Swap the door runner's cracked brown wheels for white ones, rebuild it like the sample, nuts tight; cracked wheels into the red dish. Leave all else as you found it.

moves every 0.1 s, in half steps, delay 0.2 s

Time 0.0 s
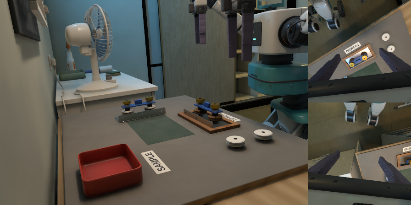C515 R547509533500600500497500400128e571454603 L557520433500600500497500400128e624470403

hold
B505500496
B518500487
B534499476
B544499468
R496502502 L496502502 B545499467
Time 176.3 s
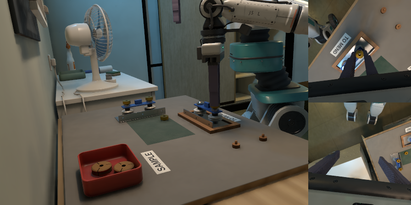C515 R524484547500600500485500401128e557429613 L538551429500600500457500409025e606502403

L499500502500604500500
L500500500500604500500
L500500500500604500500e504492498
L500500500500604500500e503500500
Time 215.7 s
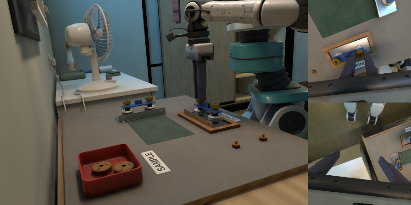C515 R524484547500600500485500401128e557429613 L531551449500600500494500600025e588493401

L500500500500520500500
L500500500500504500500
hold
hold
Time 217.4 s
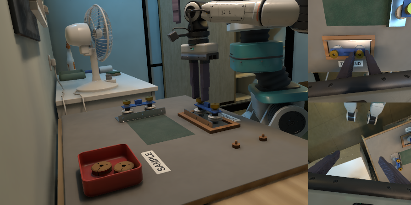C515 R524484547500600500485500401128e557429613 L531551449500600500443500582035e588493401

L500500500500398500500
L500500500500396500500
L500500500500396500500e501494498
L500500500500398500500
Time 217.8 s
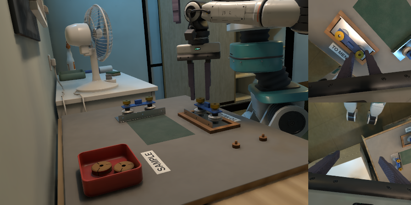C515 R524484547500600500485500401128e557429613 L531551449500600500402500518035e588494401

L500500500500398500500
L500500500500398500500
L500500500500398500500
L500500500501396498500
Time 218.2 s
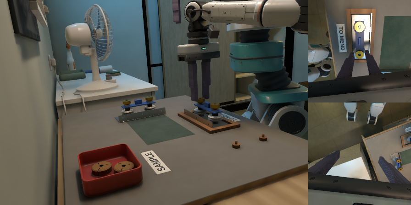C515 R524484547500600500485500401128e557429613 L531551448500600500418500443035e588494401

L500500500501396498500
L500500500500398500500
L500500500500398500500e500498500
L500500500500396500500
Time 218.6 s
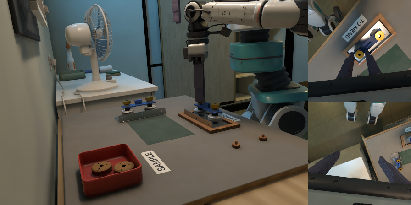C515 R524484547500600500485500401128e557429613 L531551448500600500482500402035e588495401

L500500500500396500500
L500500500500398500500
L500500500500398500500
L500500500500404500500e501498498
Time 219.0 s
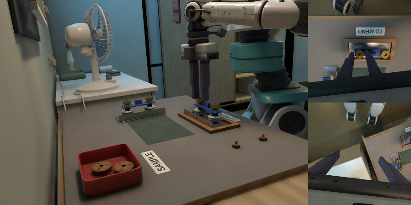C515 R524484547500600500485500401128e557429613 L531551448500600500557500418035e588495401

L500500500500440500500
hold
hold
hold
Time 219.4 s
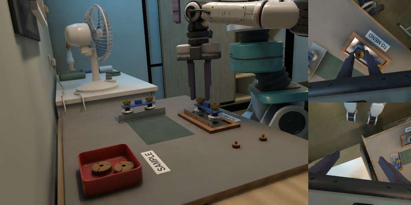C515 R524484547500600500485500401128e557430613 L531551448500600500592500460035e588495401

L500500500500500500465
hold
hold
hold
hold
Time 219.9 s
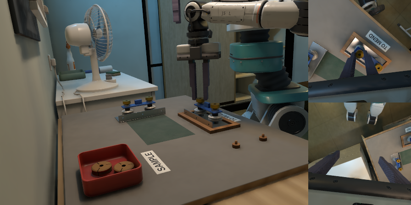C515 R524484547500600500485500401128e557430613 L531551448500600500592500461025e588495401

hold
L500500500500522500500
L500500500500564500500
L500500500500592500500
L500500500500598500500
L500500500500600500500
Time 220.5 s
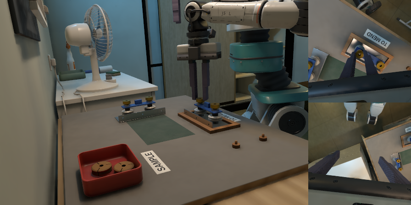C515 R524484547500600500485500401128e557430613 L531551448500600500581500441025e588495401

L500500500500600500500e501494498
L500500500500600500500
L500500500500600500500
L500500500500600500500
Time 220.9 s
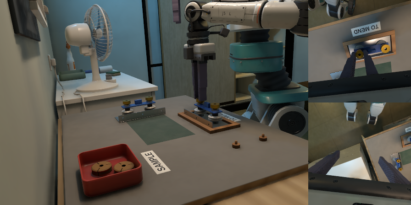C515 R524484547500600500485500401128e557430613 L531551449500600500518500402025e588495401

L500500500500600500500
L500500500500600500500
L500500500500600500500e501492498
L500500500500600500500
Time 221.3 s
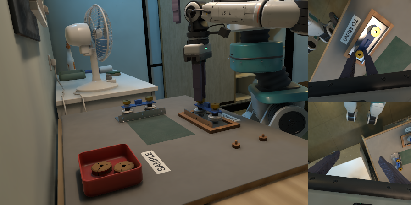C515 R524484547500600500485500401128e557430613 L531551449500600500445500416025e588495401

L500500500500600500500
L501500498500600500500
L500500500500600500500
L500500500500600500500
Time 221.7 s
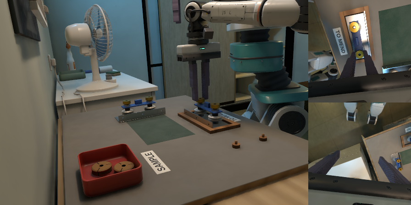C515 R524484547500600500485500401128e557429613 L531551449500600500403500478025e588494401

L500500500500600500500
L500500500500600500500e498492499
L500500500500600500500
L500500500500600500500
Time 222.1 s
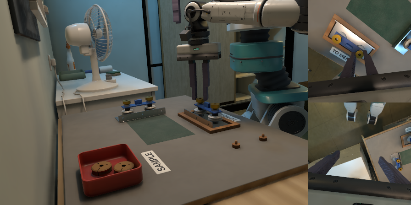C515 R524484547500600500485500401128e557429613 L531551449500600500414500551025e588494401

L500500500500602500500
L500500500500580500500
L500500500500540500500
hold
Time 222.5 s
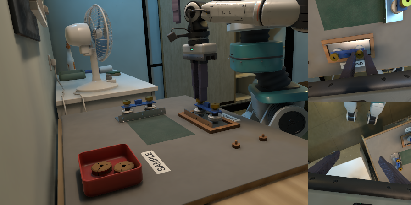C515 R524484547500600500485500401128e557429613 L531551449500600500472500596026e588493401

hold
L500500500500504500510
L500500500500504500506
hold
